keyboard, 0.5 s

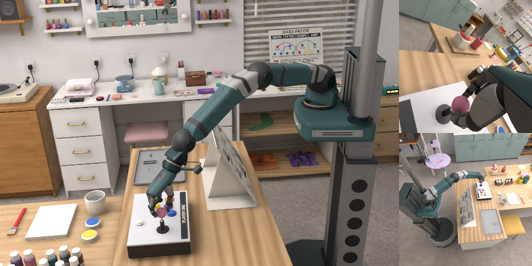R -159 767 1113, 0 100 0, -81 0 -59, 17, tips 15 25 124, 15 69 125, 7 45 63. Base. Camera 899, -2 41 91, 100 5 0

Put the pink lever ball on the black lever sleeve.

> a1 f6 x15
